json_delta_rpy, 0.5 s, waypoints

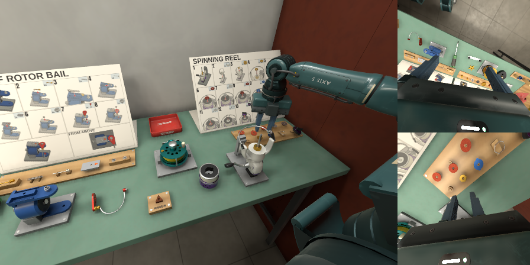R 414 -472 85, -1 0 -100, -63 -77 0, 29. L 379 365 354, 0 0 -100, 0 100 0, 110. Base. Head -29 38. Camera 105 -42 442, 69 -38 -62, -48 -88 0

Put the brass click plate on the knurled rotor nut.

{"right": {"position": {"x": 17.2, "y": -20.7, "z": -45.7}, "rotation": {"roll": -0.2, "pitch": -0.5, "yaw": 7.3}}, "left": {"position": {"x": 0.1, "y": 0.1, "z": -0.2}}}
